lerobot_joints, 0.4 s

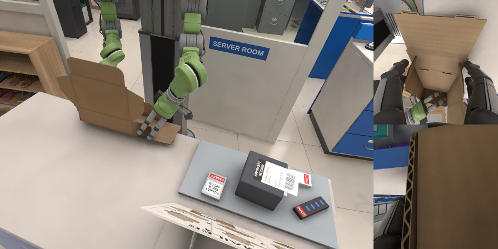R joints -34 -27 15 110 125 59 125, 483 -68 38, 86 0 -50, 4 100 6, 13, tips 19 -10 143, 18 18 142, -18 17 145, -18 -8 144. L joints 18 -18 56 68 152 146 -65, 441 190 41, 1 -50 -87, 100 3 0, 113, tips 18 65 149, 18 -64 150, -18 -73 147, -18 74 147. Torso joints 754. Base. Camera 955 467 573, -70 -21 -68, -33 94 6
{"right_j1.pos": -34.4, "right_j2.pos": -26.9, "right_j3.pos": 14.6, "right_j4.pos": 109.8, "right_j5.pos": 124.9, "right_j6.pos": 59.0, "right_j7.pos": 125.2, "right_grip.pos": 10, "right_thumb_x.pos": 18.7, "right_thumb_y.pos": -10.4, "right_thumb_z.pos": 143.1, "right_index_x.pos": 18.4, "right_index_y.pos": 18.2, "right_index_z.pos": 142.0, "right_middle_x.pos": -18.4, "right_middle_y.pos": 17.0, "right_middle_z.pos": 145.3, "right_ring_x.pos": -18.4, "right_ring_y.pos": -8.4, "right_ring_z.pos": 143.5, "left_j1.pos": 18.2, "left_j2.pos": -18.4, "left_j3.pos": 55.7, "left_j4.pos": 68.4, "left_j5.pos": 152.2, "left_j6.pos": 146.4, "left_j7.pos": -65.1, "left_grip.pos": 90, "left_thumb_x.pos": 17.9, "left_thumb_y.pos": 65.5, "left_thumb_z.pos": 149.0, "left_index_x.pos": 18.4, "left_index_y.pos": -63.9, "left_index_z.pos": 150.3, "left_middle_x.pos": -18.4, "left_middle_y.pos": -72.8, "left_middle_z.pos": 146.8, "left_ring_x.pos": -18.4, "left_ring_y.pos": 73.9, "left_ring_z.pos": 146.8, "t1.pos": 754.4, "forward.pos": 0.0, "left.pos": 0.0, "turn_left.pos": 0.0}

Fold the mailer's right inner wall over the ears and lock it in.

{"right_j1.pos": -35.0, "right_j2.pos": -26.0, "right_j3.pos": 13.9, "right_j4.pos": 108.3, "right_j5.pos": 122.9, "right_j6.pos": 58.6, "right_j7.pos": 123.6, "right_grip.pos": 19, "right_thumb_x.pos": 17.8, "right_thumb_y.pos": -9.4, "right_thumb_z.pos": 143.1, "right_index_x.pos": 18.4, "right_index_y.pos": 31.2, "right_index_z.pos": 147.0, "right_middle_x.pos": -18.4, "right_middle_y.pos": 12.0, "right_middle_z.pos": 143.3, "right_ring_x.pos": -18.4, "right_ring_y.pos": -8.6, "right_ring_z.pos": 144.2, "left_j1.pos": 18.5, "left_j2.pos": -19.6, "left_j3.pos": 56.3, "left_j4.pos": 68.9, "left_j5.pos": 151.8, "left_j6.pos": 146.9, "left_j7.pos": -65.8, "left_grip.pos": 90, "left_thumb_x.pos": 18.6, "left_thumb_y.pos": 66.4, "left_thumb_z.pos": 149.0, "left_index_x.pos": 18.4, "left_index_y.pos": -64.0, "left_index_z.pos": 150.3, "left_middle_x.pos": -18.4, "left_middle_y.pos": -71.9, "left_middle_z.pos": 147.1, "left_ring_x.pos": -18.4, "left_ring_y.pos": 73.7, "left_ring_z.pos": 147.0, "t1.pos": 752.9, "forward.pos": 0.0, "left.pos": 0.0, "turn_left.pos": 0.0}
